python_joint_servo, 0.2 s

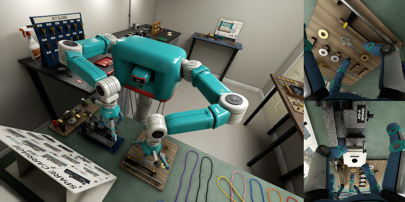R joints 98 19 -80 78 -81 85 124, 440 29 139, -1 0 -100, -70 72 0, 40, tips 0 -26 123, 75 0 121, 0 27 123, -75 0 121. L joints 80 60 -83 103 -89 76 51, 462 248 69, 0 0 -100, 99 -14 0, 39, tips 0 31 124, 96 0 109, 0 -21 124, -96 0 109. Torso joints 499. Base. Camera 777 318 661, -73 -24 -64, -41 90 14
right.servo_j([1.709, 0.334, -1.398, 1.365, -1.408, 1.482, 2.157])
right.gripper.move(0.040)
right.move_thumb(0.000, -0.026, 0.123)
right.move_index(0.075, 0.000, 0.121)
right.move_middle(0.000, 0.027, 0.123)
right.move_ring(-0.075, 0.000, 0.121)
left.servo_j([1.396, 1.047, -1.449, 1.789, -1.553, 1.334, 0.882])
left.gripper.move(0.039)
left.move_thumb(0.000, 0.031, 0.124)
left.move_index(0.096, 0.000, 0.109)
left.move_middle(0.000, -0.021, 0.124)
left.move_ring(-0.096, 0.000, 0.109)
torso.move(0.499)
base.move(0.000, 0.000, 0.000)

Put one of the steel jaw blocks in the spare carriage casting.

right.servo_j([1.687, 0.322, -1.415, 1.364, -1.427, 1.460, 2.159])
right.gripper.move(0.025)
right.move_thumb(0.000, -0.017, 0.120)
right.move_middle(0.000, 0.012, 0.117)
left.gripper.move(0.022)
left.move_thumb(0.000, 0.018, 0.123)
left.move_middle(0.000, -0.015, 0.123)
